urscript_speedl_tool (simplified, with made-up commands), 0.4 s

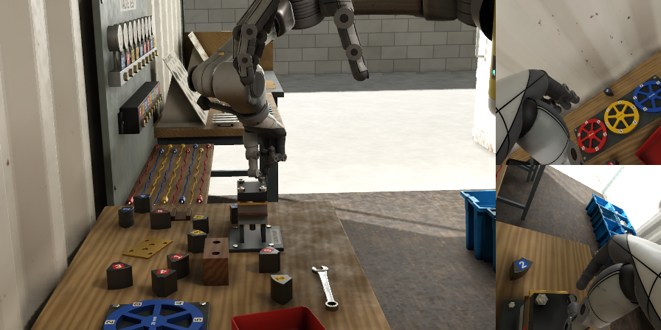R 22 365 1323, 0 100 0, 49 0 87, 9, tips 17 33 123, 18 69 124, 7 46 80, -11 44 71. L 59 83 729, 0 100 0, 100 0 2, 104, tips 9 10 133, 25 -112 135, 6 -113 135, -11 -113 131. Base. Camera 1349, 0 25 97, 100 2 0

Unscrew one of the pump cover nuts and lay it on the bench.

right: speedl(in_tool([-0.001, -0.003, 0.000, 0.00, 0.00, 2.16]), a=5)
right: rq_move(233)
right: set_thumb([0.000, 0.000, 0.000])
right: set_index([0.000, 0.000, 0.000])
right: set_middle([0.000, 0.000, 0.000])
right: set_ring([0.000, 0.000, 0.000])
left: speedl(in_tool([0.000, 0.000, 0.000, 0.00, 0.00, 0.00]), a=5)
left: rq_move(0)
left: set_thumb([0.000, 0.000, 0.000])
left: set_index([0.000, 0.000, 0.000])
left: set_middle([0.000, 0.000, 0.000])
left: set_ring([0.000, 0.000, 0.000])
set_base([0.000, 0.000, 0.000])
